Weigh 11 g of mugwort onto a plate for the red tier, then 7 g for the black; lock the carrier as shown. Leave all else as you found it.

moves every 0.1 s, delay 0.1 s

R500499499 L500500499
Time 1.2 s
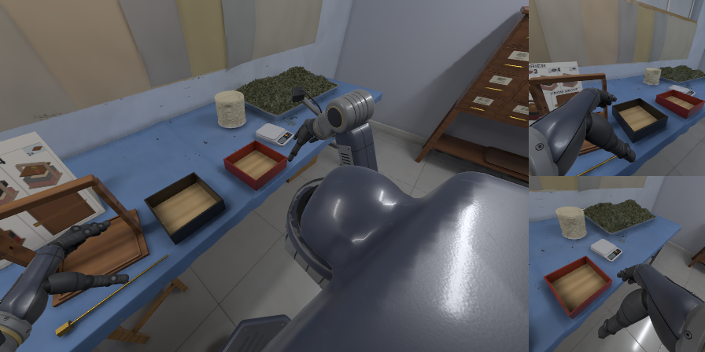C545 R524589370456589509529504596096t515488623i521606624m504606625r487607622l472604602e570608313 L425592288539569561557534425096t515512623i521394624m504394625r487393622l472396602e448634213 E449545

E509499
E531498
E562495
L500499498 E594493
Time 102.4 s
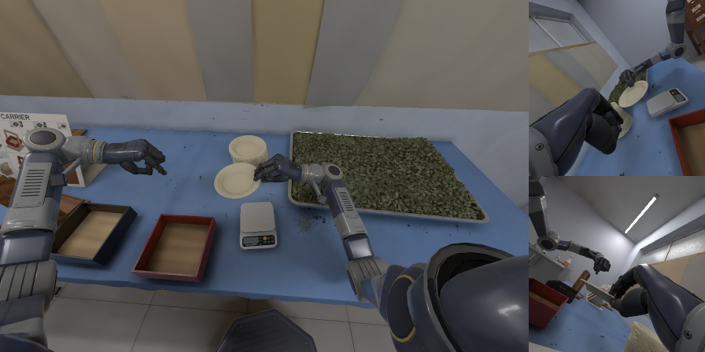C547 R497613351411545503455411502000t515540624i524552625m507551625r490543556l478542551e565629279 L425600345548586515416550481000t521456580i517452625m506457575r490460566l478462560e392596267 E488547

R523521473500510499500 L514510488
R523521473500511499500 L514511488502500500500
R519522478500509498500 L514511489502500500500e503513488
R514522483500506497500 L513511489501499500500
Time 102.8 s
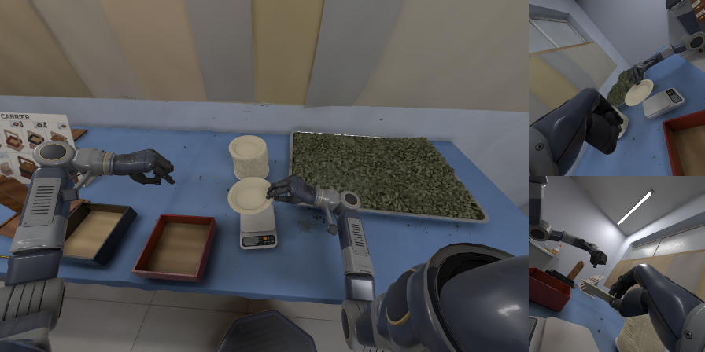C547 R507623340413546519455411510000t515540624i524552625m507551625r490543556l478542551e556635257 L431605340547586518415550482000t521456580i517452625m506457575r490460566l478462560e394604261 E488547

R509522491499503497500 L513511489501499500500
R503522497499501496500 L514511489502499501500
R501522499499500496500 L514511489
R501521499499499496500 L514511488501500500500
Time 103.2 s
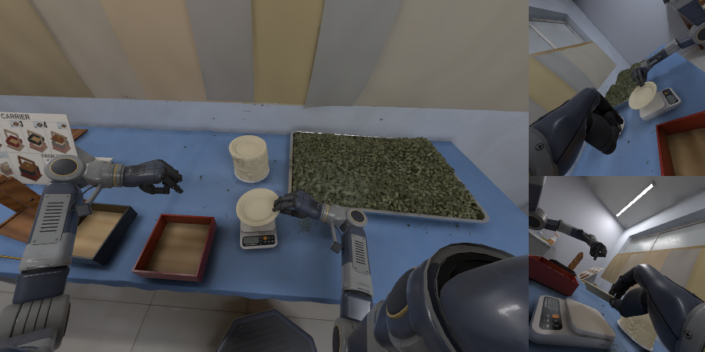C547 R511633336417550524452413513000t515540624i524552625m507551625r490543556l478542551e550636250 L437610336546586520415550481000t521456580i517452625m506457575r490460566l478462560e396610255 E488547

R500518499499500497500t501516494 L514511489502499500500
R500515500499500497500 L514510489502499501500
R500512499 L513510488
R500509499500500499500 L514511488502500500500
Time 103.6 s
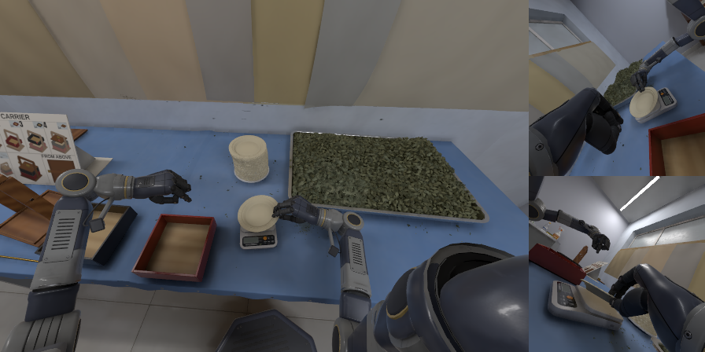C547 R511642336419555523448416515000t515540624i524552625m507551625r490543556l478542551e550636250 L443615331545586523415550482000t521456580i517452625m506457575r490460566l478462560e400616250 E488547

R500509499500500499500 L514511489502499500500
R500508500 L512510490501499501500
R501505500500500499500 L508507493
L503502497
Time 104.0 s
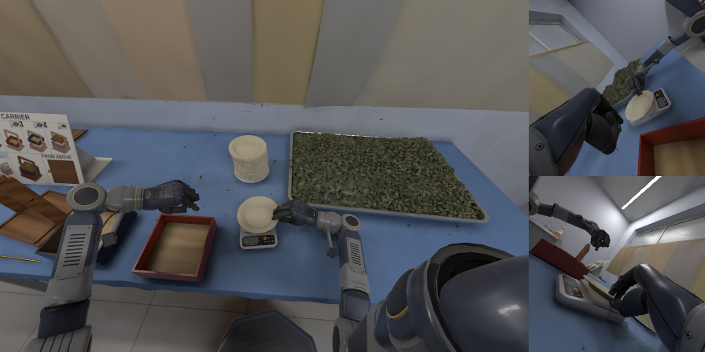C547 R511646336420555523447417515000t515540624i524552625m507551625r490543556l478542551e551636250 L449620327544586525415549482000t521456580i517452625m506457575r490460566l478462560e405622245 E488547

hold
R500500499
hold
hold
hold
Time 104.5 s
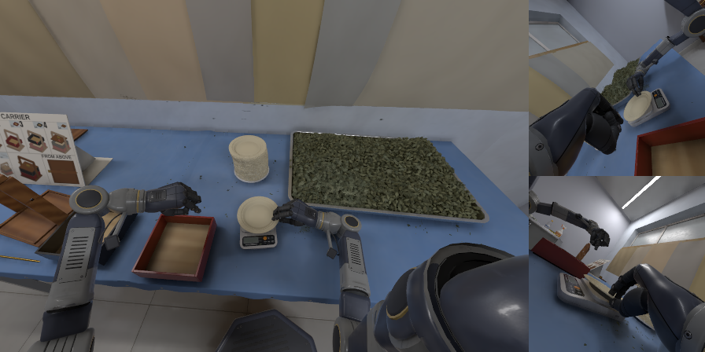C547 R511646336420555523447417515000t515540624i524552625m507551625r490543556l478542551e550636250 L450620326544586525415549482000t521456580i517452625m506457575r490460566l478462560e406622244 E488547

L501500499501500500500
Rt501508497i499497499m499496498
Rt500501500i500499500m500499500 L500499499
Rt500499500i500502500m500501500
Rt500498500i500503500m500503500
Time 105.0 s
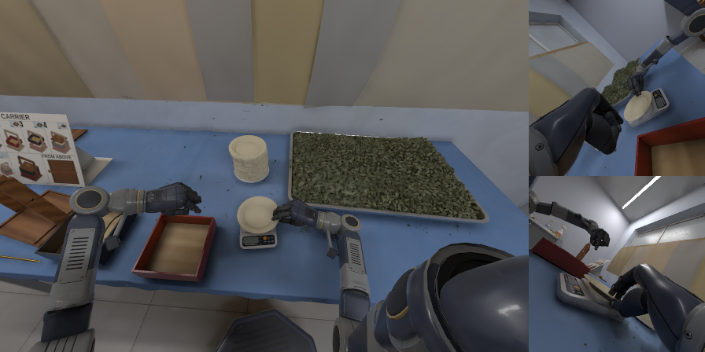C547 R511647336420556523446417515000t515538624i524553625m507552625r490543556l478542551e550636250 L450621326544586526415549482000t521456580i517452625m506457575r490460566l478462560e406623244 E488547

Rt500497500i500504500m500504500
Rt500492500i500508500m500511500r500499502l500499501
Rt500492500i500509500m500511500r500500504l501497503
Rr500499503l501498505
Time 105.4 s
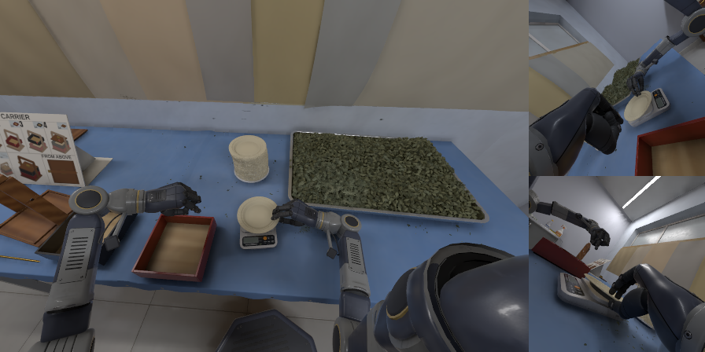C547 R511647336420556523446417515008t515534625i524558625m507557625r490543556l478541551e550636250 L449620326544586526415549482000t521456580i517452625m506457575r490460566l478462560e406622244 E488547

Ri500504500r500498506
Rr500498505l500500502
Rr500499505l500501503
Rr500500502
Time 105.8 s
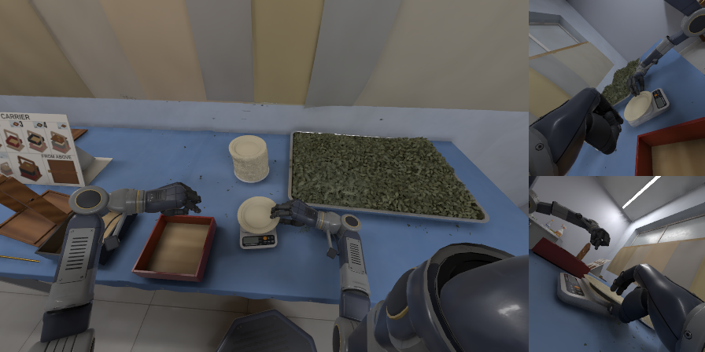C547 R511647336420556523446417515022t515529624i524565625m507565625r490540563l478539556e550636250 L450620326544586526415549482000t521456580i517452625m506457575r490460566l478462560e406622244 E488547

Rr500500502l501500502
Rl500500501
Rl500500501
Rl500500501
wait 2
Rl501499501
hold
R503500499
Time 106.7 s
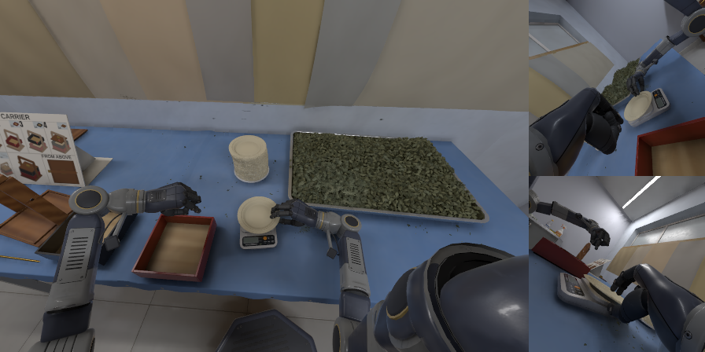C547 R511647336420556523446417515022t515528624i524565625m507565625r490540566l479539560e550636250 L450620326544586526415549482000t521456580i517452625m506457575r490460566l478462560e406622244 E488547

R509500497
R515500495
R516500495
R516498495
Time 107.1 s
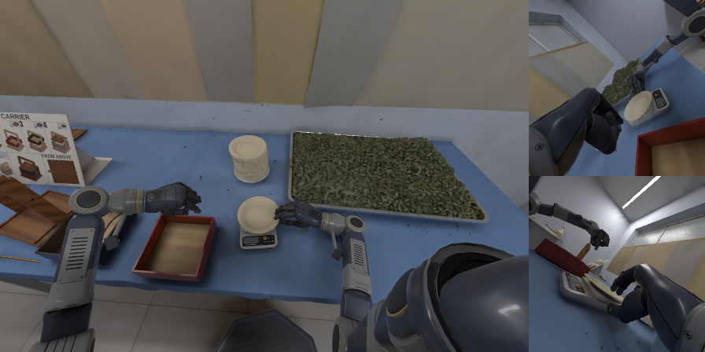C547 R516647334420556523446417515022t515528624i524565625m507565625r490540566l479539560e550636250 L450620326544586526415549482000t521456580i517452625m506457575r490460566l478462560e406622244 E488547

R516494495499500499500
R515485495498500495500
R512468496497500489500
R511454496496499486500
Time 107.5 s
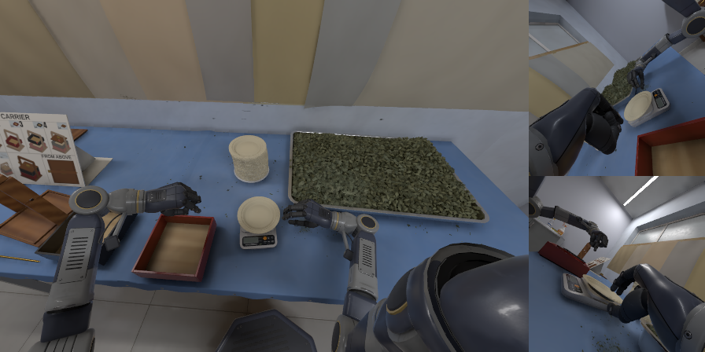C547 R522642333424561521442421517022t515528624i524565625m507565625r490540566l479539560e550636251 L449620326544586526415549482000t521456580i517452625m506457575r490460566l478462560e406622244 E488547

R511450496496500485500
R508458497496500487500e522498515
R504478498498500493500
R502494499
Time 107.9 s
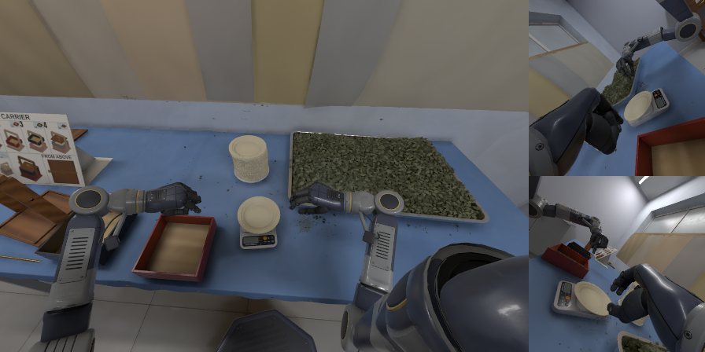C547 R527624331438577518426436521022t515528624i524565625m507565625r490540566l479539560e557635256 L450621326544586526415549482000t521456580i517452625m506457575r490460566l478462560e406623244 E488547

hold
hold
R500500499
hold
L509502497
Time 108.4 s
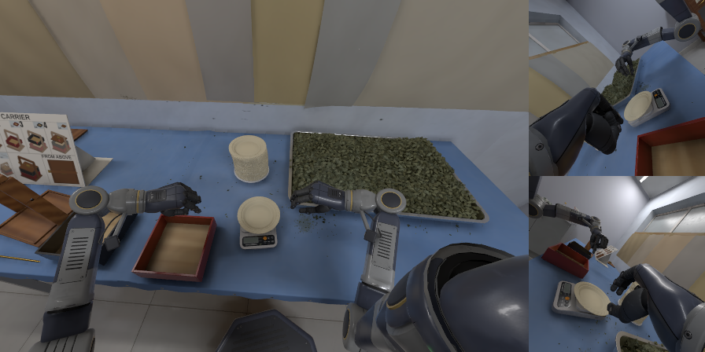C547 R527623331438577518426436521022t515528624i524565625m507565625r490540566l479539560e558635256 L449621326544586526415549482000t521456580i517452625m506457575r490460566l478462560e406623244 E488547

L529507491503500501500e513510491
L546510486505500502500e523516485
L551511484505500503500e530517484
L551511484506499503500e534516484
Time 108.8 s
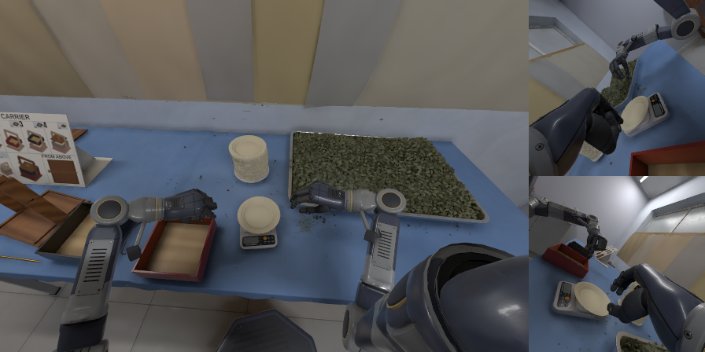C547 R527623331438577518426436521022t515528624i524565625m507565625r490540566l479539560e558635256 L464624323542585530414548484000t521456580i517452625m506457575r490460566l478462560e412627240 E488547

L551511484506499502500
L551511484505500502500
L550511484505500503500
L546512486506500502500
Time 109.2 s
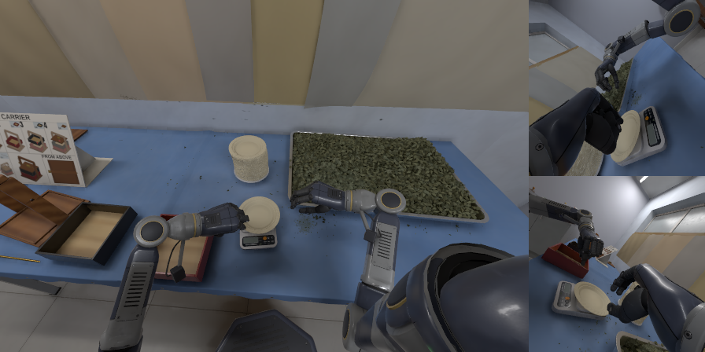C547 R527623331438577518426436521022t515528624i524565625m507565625r490540566l479539560e557635256 L486630316539584537412546488000t521456580i517452625m506457575r490460566l478462560e429634233 E488547

L536514491505500502500
L524518498
L510523504501500500500
L501525508
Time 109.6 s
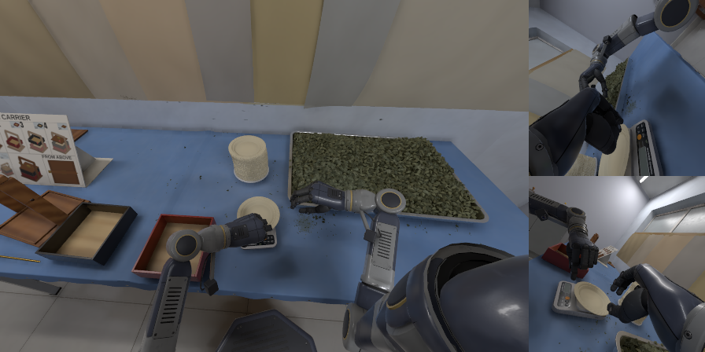C547 R527623331438577518426436521022t515528624i524565625m507565625r490540566l479539560e557635257 L500637314536583542411544490000t521456580i517452625m506457575r490460566l478462560e447636225 E488547

L498525510
L498522508
L498517505
L499513504
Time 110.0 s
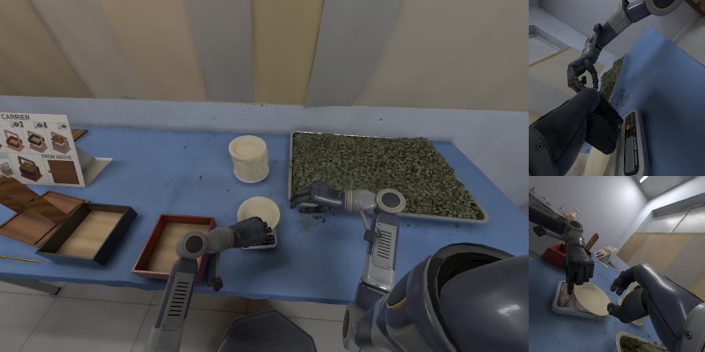C547 R527624331438577518426436521022t515528624i524565625m507565625r490540566l479539560e557635256 L500648318537583542411544490000t521456580i517452625m506457575r490460566l478462560e448636225 E488547

L500510502
L500508501
hold
hold
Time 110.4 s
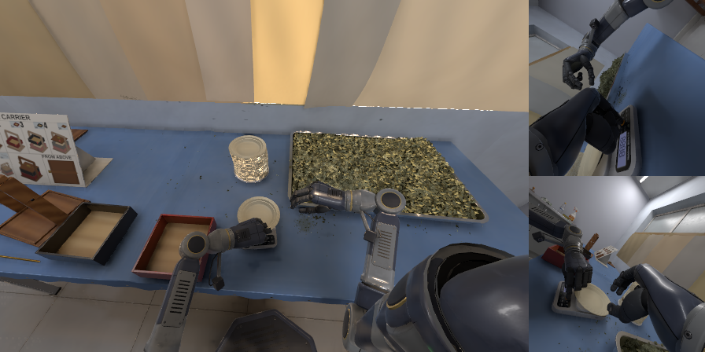C547 R527623331438577518426436521022t515528624i524565625m507565625r490540566l479539560e557635257 L500651320537583542411545490000t521456580i517452625m506457575r490460566l478462560e447636225 E488547

Li500501500
hold
L499500499
L499491495
L497482493
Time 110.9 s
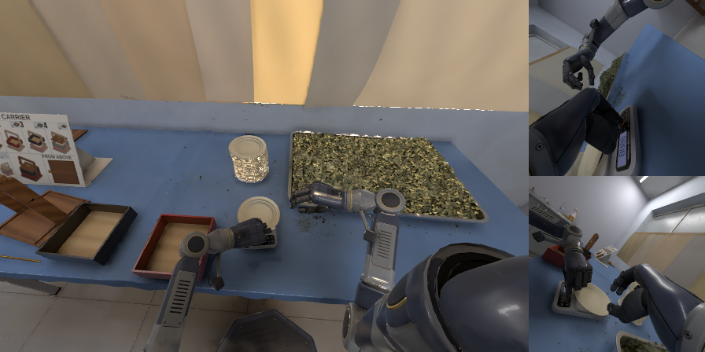C547 R527624332438577518426436521022t515528624i524565625m507565625r490540566l479539560e557635257 L500651319537583542411545490000t521456580i517452624m506457575r490460566l478462560e447636225 E488547

L490478495499500500500
L479479498498500499500
L468480503496500498500e457498515
L462480506495501498500
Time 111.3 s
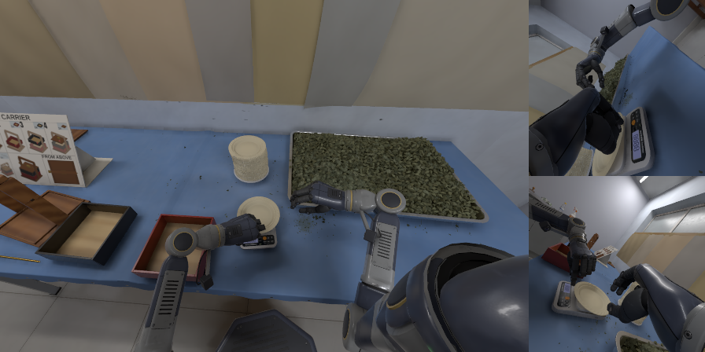C547 R527623331438577518426436521022t515528624i524565625m507565625r490540566l479539560e557635257 L493641318538583540412545489000t521456580i517453624m506457575r490460566l478462560e445636226 E488547

L458481507495501498500
L458480507496500497500
L459480507496500498500
L459481508496500498500
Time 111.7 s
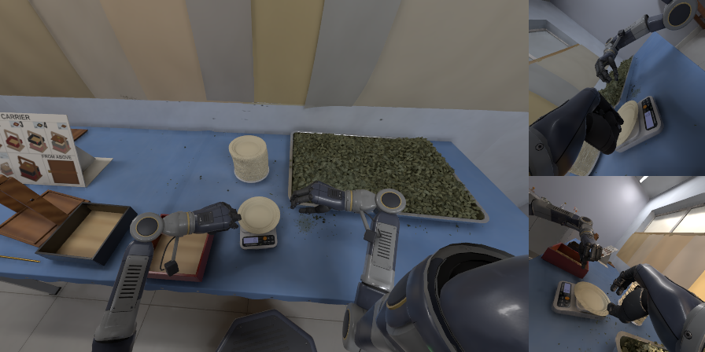C547 R527623331438577518426436521022t515528624i524565625m507565625r490540566l479539560e557635256 L475633321541585534413547486000t521456580i517453624m506457575r490460566l478462560e425632234 E488547

L458481508496500498500
L458481508495500498500
L459481508495501498500e469481514
L466483506496501498500e475483511
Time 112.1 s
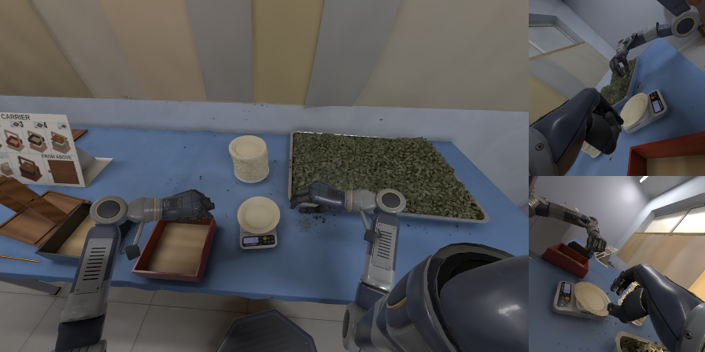C547 R527623331438577518426436521022t515528624i524565625m507565625r490540566l479539560e557635256 L456624325543586528414549483000t521456580i517453624m506457575r490460566l478462560e411626240 E488547

L482491503e488491506
L496498500
hold
hold
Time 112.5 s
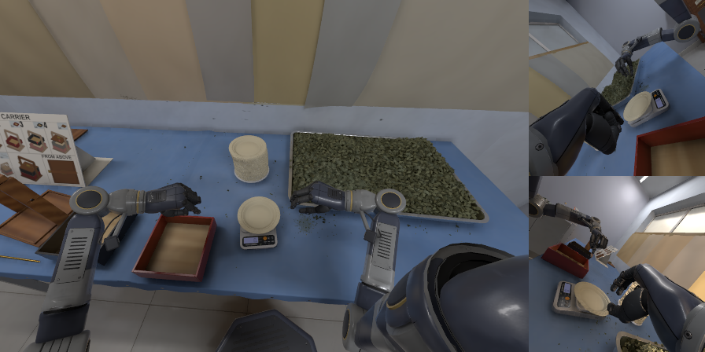C547 R527623331438577518426436521022t515528624i524565625m507565625r490540566l479539560e557635256 L449621326545586525415550482000t521456580i517453624m506457575r490460566l478462560e405622243 E488547

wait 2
L500500500
hold
L500500499
hold
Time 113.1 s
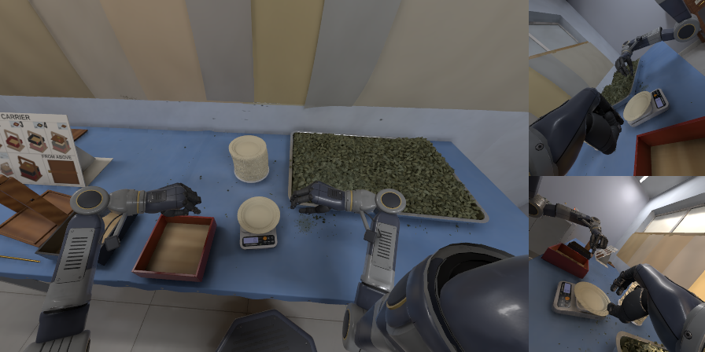C547 R527623331438577518426436521022t515528624i524565625m507565625r490540566l479539560e557635256 L449621326545586525415550482000t521456580i517453624m506457575r490460566l478462560e405622243 E488547

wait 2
Rt500497500i500504501m500501500
Rt500487502i500516503m499510502r500499508l500499503
Rt500473502i498530502m499522503r499507535l501499520
Rt500466499i498532498m498528502r497538553l498518543
Rt500473496i497522496m498528499r498560544l492552542
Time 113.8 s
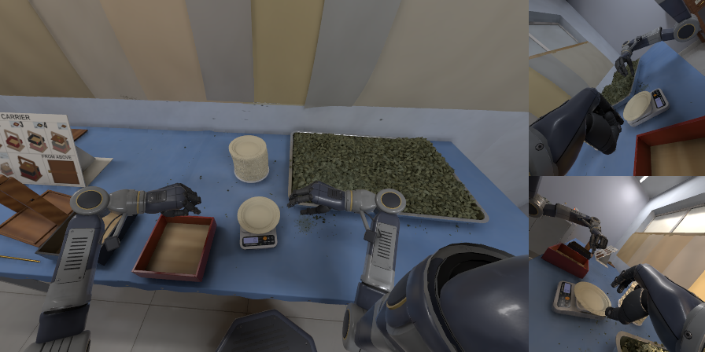C547 R527623331438577518426436521049t515515627i524582629m506576627r490538579l480537566e557635256 L449621326545586525415550482000t521456580i517453624m506457575r490460566l478462560e405622243 E488547

Ri498511497r499553519l491562521
Rm499511497r500532501l495542501
Rr500514498l501517495
Rl501508496
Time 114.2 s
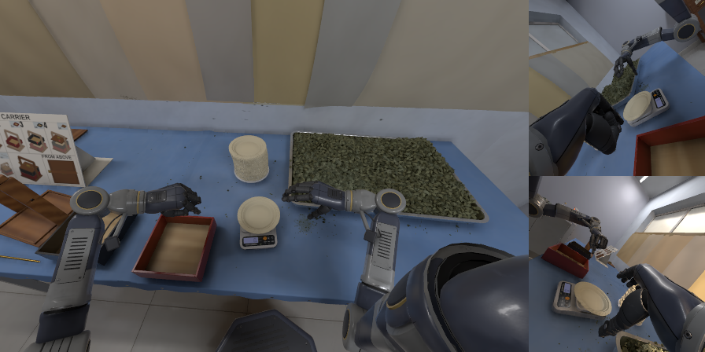C547 R527623331438577518426436521096t515489623i521604625m504604626r488600623l471596606e557635256 L449621326545586525415550482000t521456580i517453624m506457575r490460566l478462560e405622243 E488547

Rm500501500
hold
Rt500504501i500496501m500496500r500496500l500499501
R509497513499499495500
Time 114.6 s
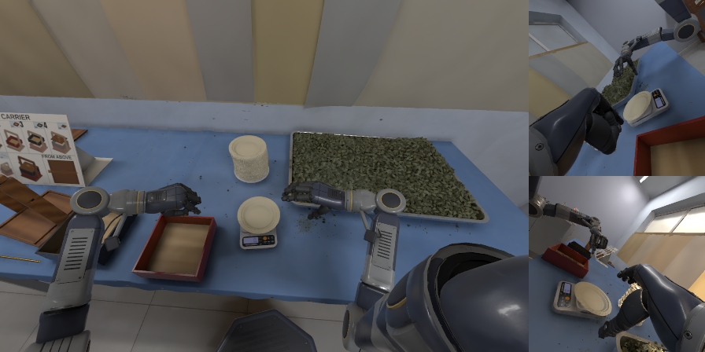C547 R527623331438577518426436521096t515488623i521605624m504606625r488606622l472604603e557635256 L449621326545586525415549482000t521456580i517453624m506457575r490460566l478462560e405622243 E488547

R520493532498499487500t500503501
R526492543498499483500
R528492545498498482500
R527491544498498483500
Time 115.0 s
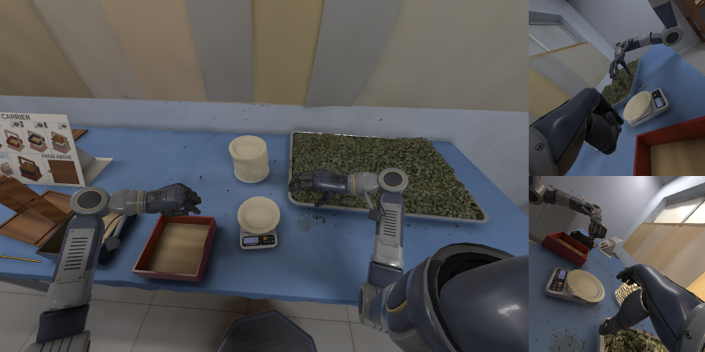C547 R535622343451586515416449521095t515491624i521601625m504602625r488602622l472602604e571630270 L449621326545586525415549482000t521456580i517453624m506457575r490460566l478462560e405622243 E488547

R527491543498499483500
R527492543498499482500
R526492544498499482500
R525494542499499482500
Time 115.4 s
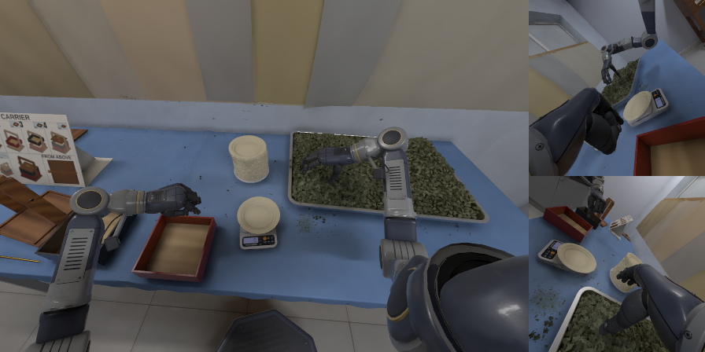C547 R548619363476596510405474520095t515492624i521601625m504602625r488602622l472602604e584614291 L449621326545586525415549482000t521456580i517453624m506457575r490460566l478462560e405622243 E488547

R523498538499498482500
R518510528499499487500
R511524517500500494500
R505534507e498505498
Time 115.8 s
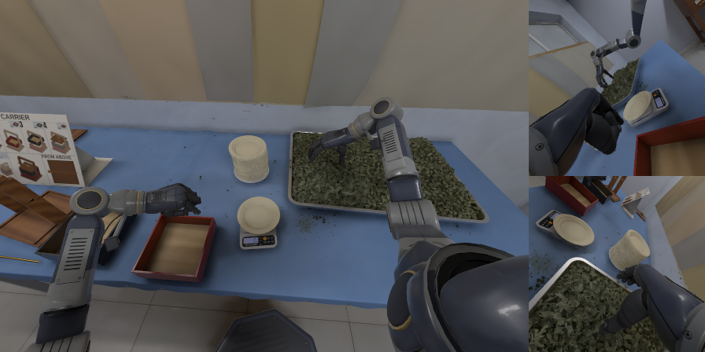C547 R558619380499600506402498518095t515492624i521601625m504602625r488602622l472602604e587598306 L449621326545586525415549482000t521456580i517453624m506457575r490460566l478462560e405622243 E488547

R502537501501500499500
R501535499
R500531499
R499527498
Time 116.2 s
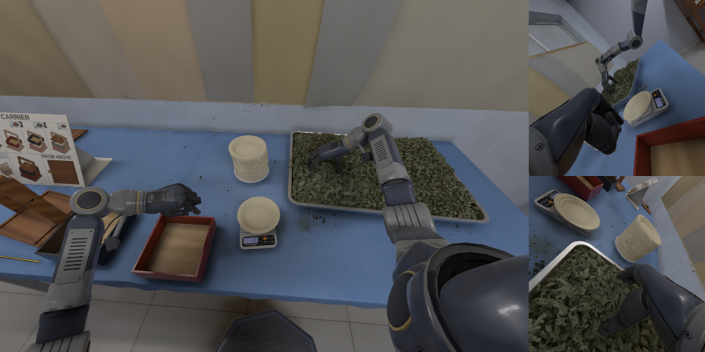C547 R560635382501600507402500518095t515492624i521601625m504602625r488602622l472602604e585602304 L449621326545586525415549482000t521456580i517453624m506457575r490460566l478462560e405622243 E488547

R499525498
R500517499
hold
hold
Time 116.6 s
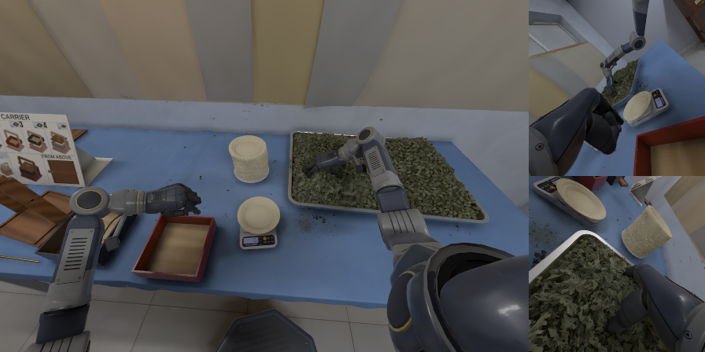C547 R560645382501600507402500518096t515491624i521602625m504602625r488602622l472602604e584605302 L449621326545586525415549482000t521456580i517453624m506457575r490460566l478462560e405622243 E488547

hold
Rt501501500
hold
hold
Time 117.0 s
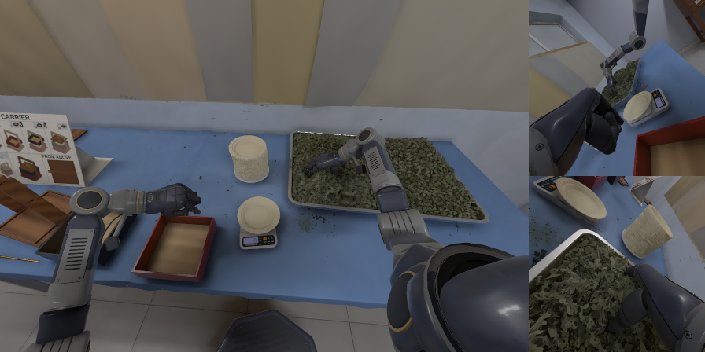C547 R560645382501600507402500518095t515492624i521602625m504602625r488602622l472602604e584605302 L449621326545586525415549482000t521456580i517453624m506457575r490460566l478462560e405622243 E488547

R501500499499500498500t500507501i500494500m500495500r500495500l500498501
R502500499499500496500
R502499499499500496500t500506500i500495500m500494500r500495500
R502499498499500496500t500504500i500495500m500495500r500495500
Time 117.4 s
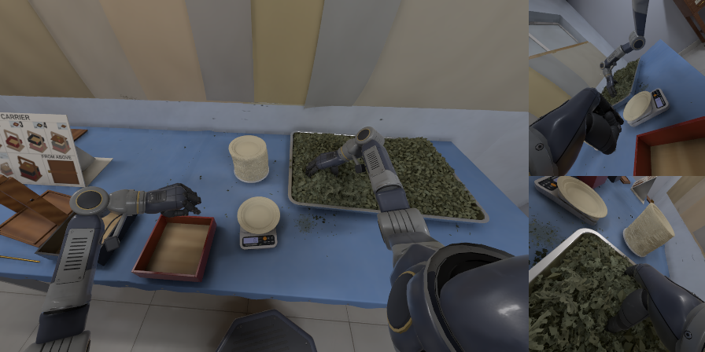C547 R560645382504600506402503518086t515497625i521597625m504599625r488599622l472601604e584605303 L449621326545586525415549482000t521456580i517453624m506457575r490460566l478462560e405622243 E488547

R502500498500501496500t500504500i500494500m500494500r500495500
R502500499500501496500t500506500i500494500m500495500r500495500l500503498
R502500499499500496500i500494500m500495500r500495500
R502500499499500495500t500505500i500494500m500495500r500495500l500504498
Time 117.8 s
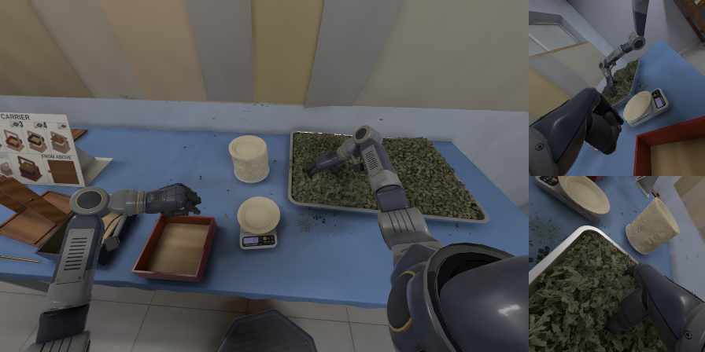C547 R562645382510599505402509519075t515502624i521591625m504592625r488594621l472601604e584604303 L449621326545586525415549482000t521456580i517453624m506457575r490460566l478462560e405622243 E488547

R502500498499500495500t500505500i500494500m500495500r500495500
R503499498499500496500t500505500i500494500m500495500r500495500
R503499499499501496500t500505500i500494500m500495500r500495500
R502499499499501496500t500504500i500495500m500495500r500495500
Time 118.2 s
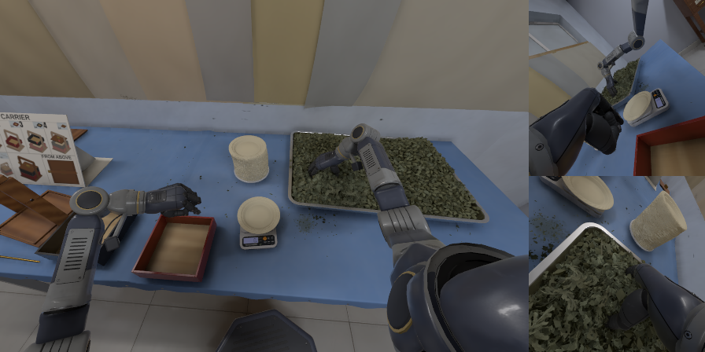C547 R563645381517598504403516519064t515507624i521585625m504587625r488588621l472605602e584603304 L449621326545586525415549482000t521456580i517453624m506457575r490460566l478462560e405622243 E488547

R502500499500500496500t500504500i500495500m500495500r500495500
R502500498500500496500t500504500i500495500m500495500r500495500
R503500498499501496500t500504500i501495500m500495500r500495500
R503499499499501496500t500504500i501495500m500495500r499495500
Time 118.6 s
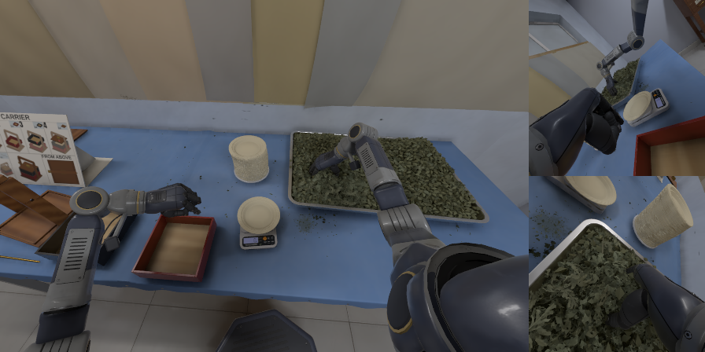C547 R564645381523597503404522519054t515512624i520579625m504581625r488582621l472605602e584603304 L449621326545586525415549482000t521456580i517453624m506457575r490460566l478462560e405622243 E488547

R502499499499500496500i500496500m500495500r499495500
R502500498499500496500t500503500i500495500m500495500r500495500
R503500498499500495500t500503500i500496500m500495500r500495500
R503500499499500495500t500503500i500496500m500495500r500495500
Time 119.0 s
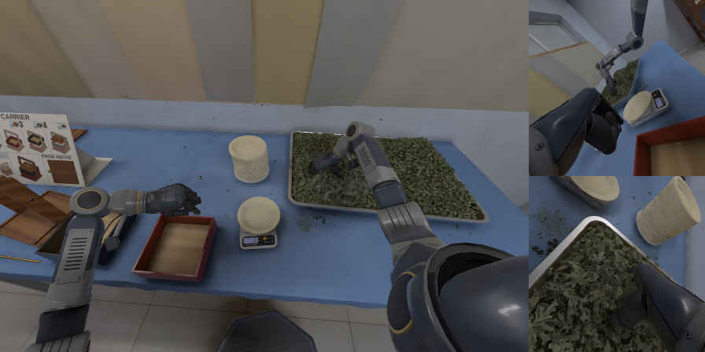C547 R565645381529596501406528519045t515515624i521574625m504575625r487577621l472605602e584602305 L449621326545586525415549482000t521456580i517453624m506457575r490460566l478462560e405622243 E488547

R502500499500501496500t500503500i500496500m500495500r500495500
R502500498500501496500t500503500i500496500m500495500r500495500
R503500498499500496500t500503500i500495500m500495500r500495500
R503499499499500496500t500504500i500495500m500495500r500495500
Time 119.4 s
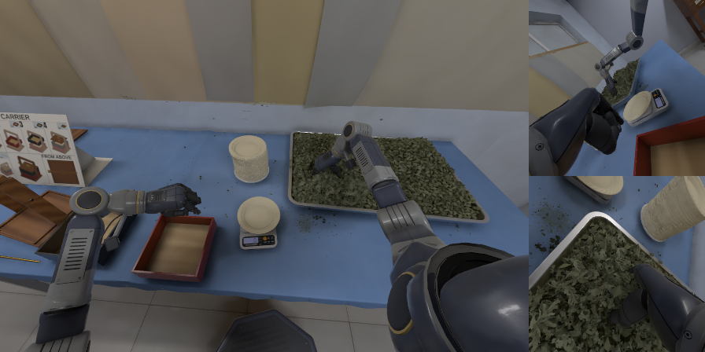C547 R566645381536593500408535520036t515518624i521569625m504569625r488572622l472605602e584602305 L449621326545586525415549482000t521456580i517453624m506457575r490460566l478462560e405622243 E488547

R502499499499501496500i500495500m500495500r500495500
R502500499499501496500t500504500i500495500m500495500r500495500
R502500499499500496500t500504500i500495500m500495500r500495500
R503500498500500496500t500504500i500495500m500495500r500495500
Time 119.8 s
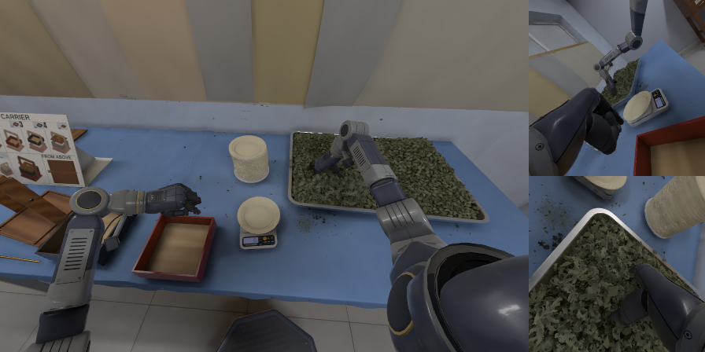C547 R568645381541591498411541519027t515521624i521563625m504564625r488566622l472605602e584601306 L449621326545586525415549482000t521456580i517453624m506457575r490460566l478462560e405622243 E488547

R503500498500500496500t500504500i500494500m500495500r500495500
R503500499499501496500t500504500i500494500m500495500r500494500
R503499499499501496500t499505500i500494500m500494500r500494500
R502500498499500496500t499505500i500493500m500494500r500494500
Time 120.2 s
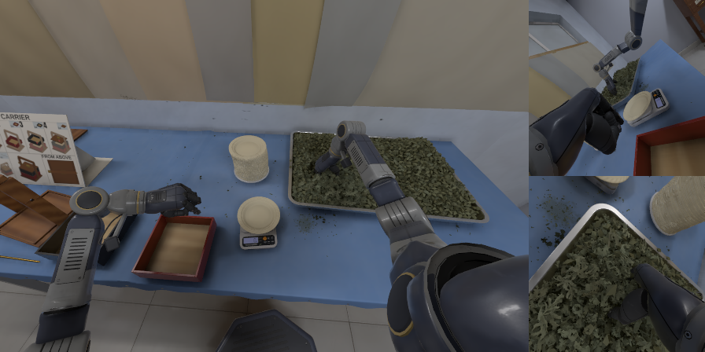C547 R569645380547588497414546519018t516525625i521557626m504558626r488561622l472605602e583600307 L449621326545586525415549482000t521456580i517453624m506457575r490460566l478462560e405622243 E488547

R501500499t500505500i500493499m500494500r500494499e501496502
R501499499500500499500t500506499i500492498m500494499r500494499
Rt500506499m500494499r500494499
Rt500506499r500495500
